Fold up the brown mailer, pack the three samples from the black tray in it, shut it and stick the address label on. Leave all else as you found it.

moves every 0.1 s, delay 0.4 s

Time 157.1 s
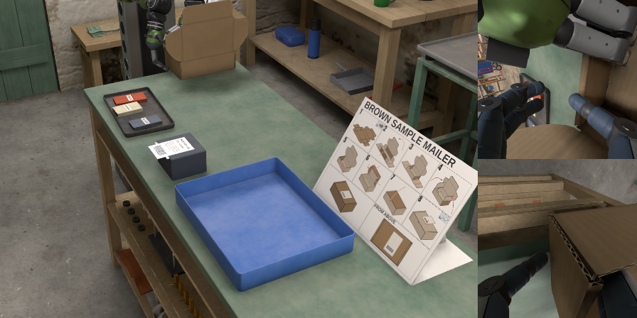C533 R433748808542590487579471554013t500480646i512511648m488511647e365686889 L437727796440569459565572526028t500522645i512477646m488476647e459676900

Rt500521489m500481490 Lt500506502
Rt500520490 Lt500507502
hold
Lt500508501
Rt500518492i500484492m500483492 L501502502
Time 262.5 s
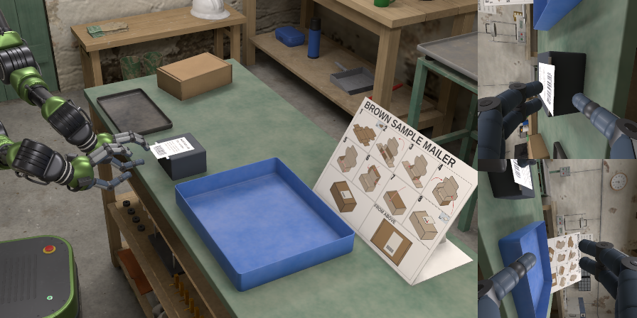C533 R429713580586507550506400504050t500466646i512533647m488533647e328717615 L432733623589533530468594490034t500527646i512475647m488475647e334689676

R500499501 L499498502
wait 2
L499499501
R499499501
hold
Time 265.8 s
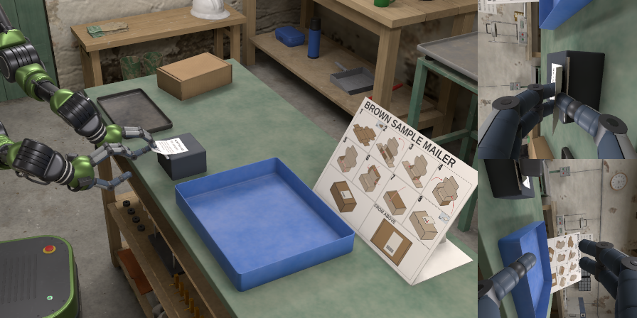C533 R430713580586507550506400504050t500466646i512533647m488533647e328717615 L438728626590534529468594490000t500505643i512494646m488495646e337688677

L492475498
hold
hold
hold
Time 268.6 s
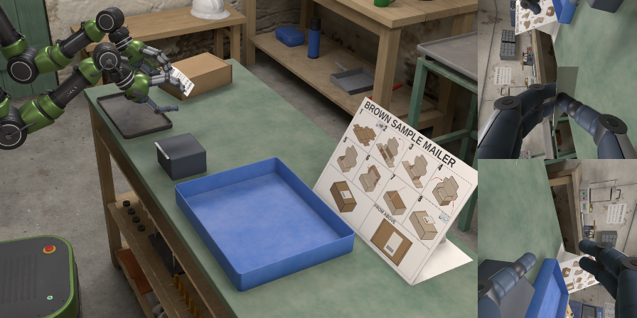C533 R455710668594533510533406503050t500466646i512533647m488533647e339715631 L442706708587531461472595512000t500506644i512495646m488495646e322712729

R497503576502482507500 L509504565500516499500
R496504576503479507500 L509504564500516499500
R495505576503477507500 L509505564500516499500
R495505575503475507500 L508505564500516499500
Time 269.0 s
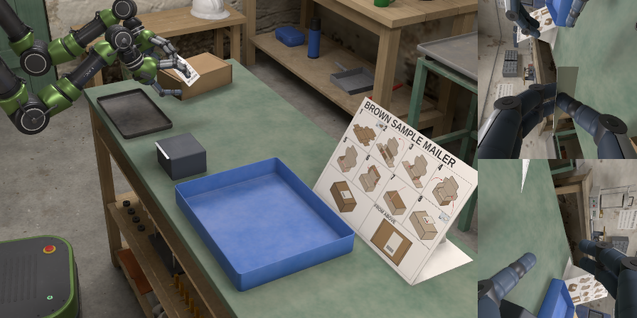C533 R456710695590541512541409504050t500466646i512533647m488533647e350710644 L445706730578529445476596517000t500506644i512495646m488495646e329709739

R494504575504474507500 L508506564501516499500
R494504573504475507500 L509505562501515499500
R495503563503478506500 L507504553501513499500
R496502548502483504500 L505503541500510500500
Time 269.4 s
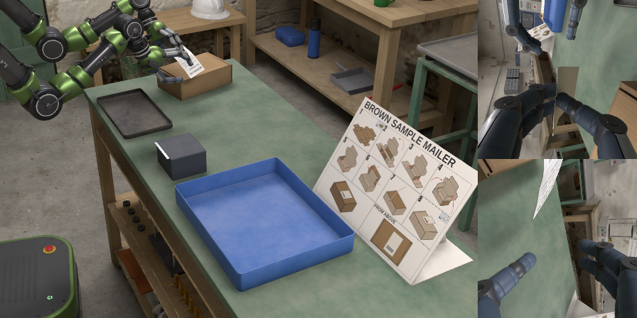C533 R454712721582548532546412512050t500466646i512533647m488533647e357705654 L448708751567528431480596520000t500506644i512495646m488495646e339702751

R497501528502489502500 L502501523500506500500
R498500512 L500500510i500523486m500522487
hold
L498499499501500500500
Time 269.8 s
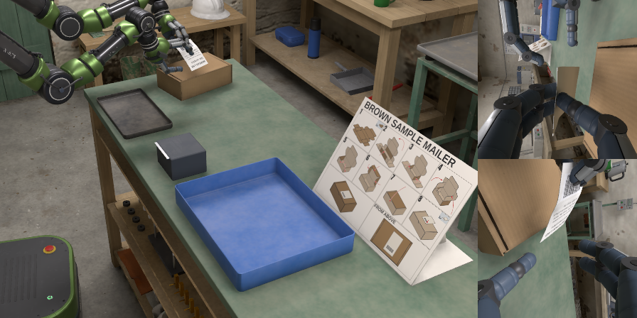C533 R452714746566552554548415522050t500466646i512533647m488533647e364697663 L451710772554527420486596523000t500506644i512495646m488495646e350687766

hold
L499499499
hold
hold
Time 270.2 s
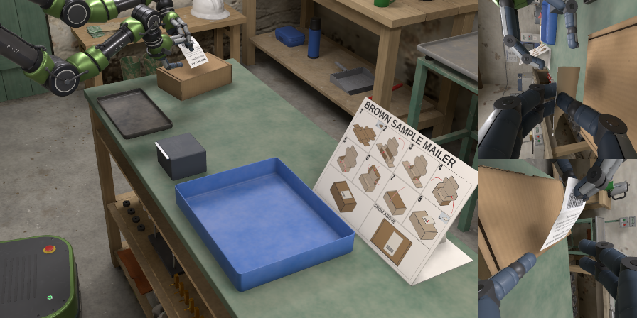C533 R452715754560552561548416526050t500466646i512533647m488533647e366693666 L451711779549527417487596524000t500506644i512495646m488495646e354680772

R499498498 L499498496t500482491
R498498497
hold
R499499498
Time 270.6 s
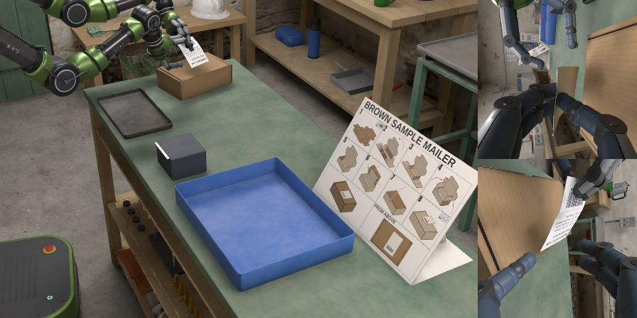C533 R452715754560552561548416526050t500466646i512533647m488533647e366693666 L451711779549527417487596524000t500506644i512495646m488495646e354680772

L499499498
hold
hold
L499503498498498503500
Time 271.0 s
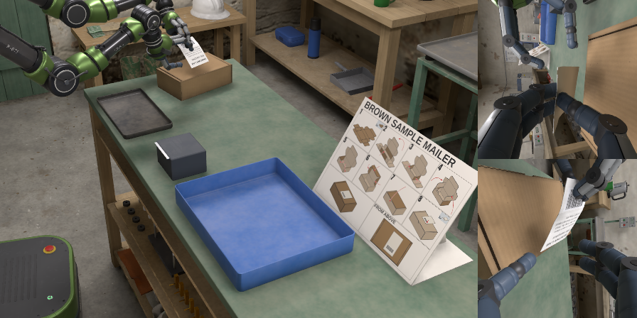C533 R452714754560552561548416526050t500466646i512533647m488533647e366694666 L451711778549527417487596524000t500506644i512495646m488495646e354680771

L499507497496497506500i500524485
L500511496498497508500
L500513496503498508500
L500514498506499507500
R500500499 L497515500506499506500
R503502502 L495517503506500505500
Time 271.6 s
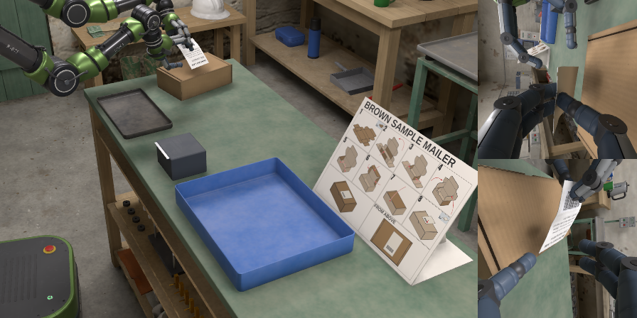C533 R452714754560552561548416526050t500466646i512533647m488533647e366693666 L451713778550527418483596521000t500506644i512495646m488495646e354680771

R506505505 L493519505507500505500
R509507507 L493520506508500506500
R510508508500499500500 L494519506509500507500
R511508508 L495517504509500508500
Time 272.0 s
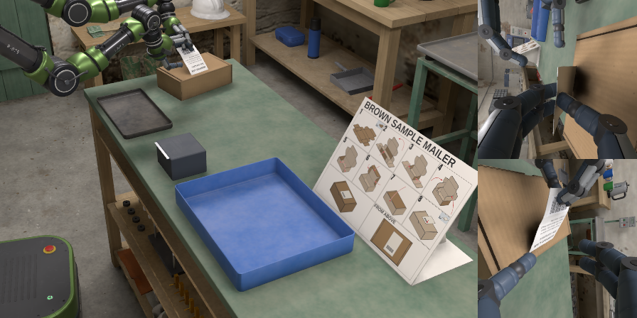C533 R452715754560552561548416526050t500466646i512533647m488533647e366693666 L451718778548535420475593526000t500506644i512495646m488495646e356679771

R510507508 L496515502509500507500
R509506506 L496510500506500505500
R506505505
hold
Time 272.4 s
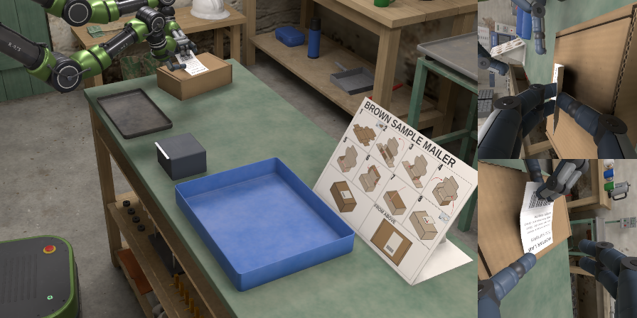C533 R455717756559552561548416526050t500466646i512533647m488533647e368691668 L449725780545545423468589534000t500506644i512495646m488495646e356679770

R501500501
hold
L498499499
Lt500483492m500523487
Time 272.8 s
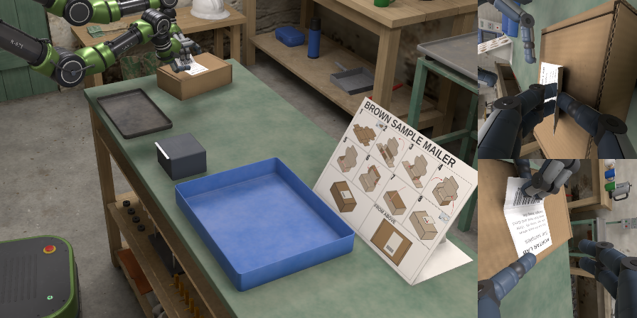C533 R458720759559552561548416526050t500466646i512533647m488533647e371688670 L449729781543552426464585539000t500506644i512495646m488495646e357678770

hold
R501499502 L497499500
R506499509 L496499500
R510498515 L495499501
R513497519 L494499502
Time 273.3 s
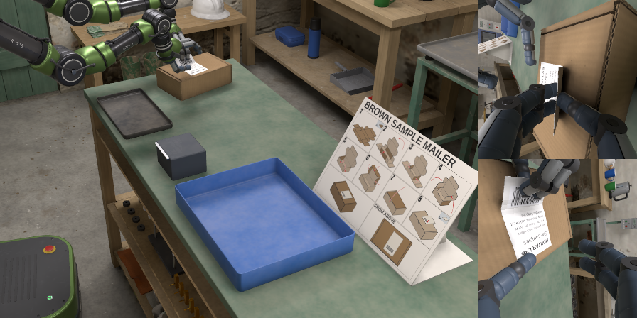C533 R458720759559552561547416526050t500466646i512533647m488533647e371687671 L449729781543553426463584539000t500506644i512495646m488495646e357678770

R511498516 L494499502
L494499501
hold
L497499499
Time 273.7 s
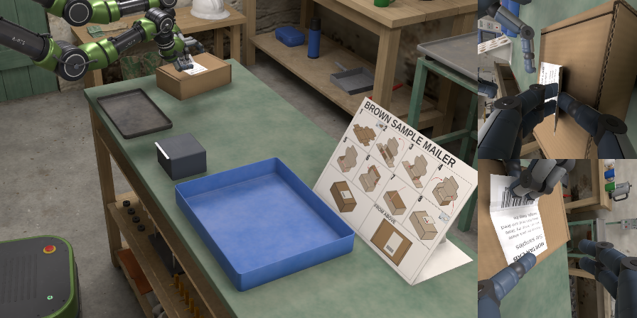C533 R461720763559552561548416526050t500466646i512533647m488533647e373684673 L448729781543553426463584539000t500507644i512496646m488495646e357678770

hold
hold
hold
R498499499500502500500
